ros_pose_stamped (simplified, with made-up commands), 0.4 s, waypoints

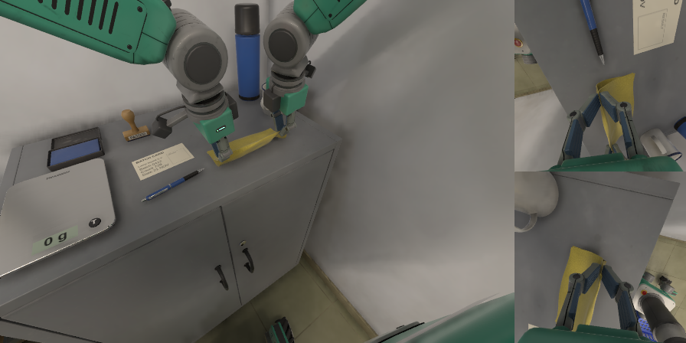R 515 -232 945, 23 -11 -97, -94 -29 -19, 4. L 469 -69 945, 22 -11 -97, 94 29 18, 3. Base. Camera 121 -29 1226, 68 -24 -70, -33 -94 0
right_pose: {position: {x: 0.5153, y: -0.2322, z: 0.9450}, orientation: {x: -0.794, y: 0.595, z: -0.126, w: 0.024}}
right_gripper: {position: 0.0038}
left_pose: {position: {x: 0.4690, y: -0.0692, z: 0.9453}, orientation: {x: 0.594, y: 0.794, z: 0.022, w: 0.125}}
left_gripper: {position: 0.0032}
base: {forward: 0.0000, left: 0.0000, turn_left: 0.000}

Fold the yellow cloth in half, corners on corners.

right_pose: {position: {x: 0.4979, y: -0.2369, z: 0.9208}, orientation: {x: -0.792, y: 0.594, z: -0.134, w: 0.033}}
right_gripper: {position: 0.0059}
left_pose: {position: {x: 0.4511, y: -0.0743, z: 0.9208}, orientation: {x: 0.591, y: 0.795, z: 0.032, w: 0.132}}
left_gripper: {position: 0.0059}
base: {forward: -0.0002, left: 0.0000, turn_left: 0.000}
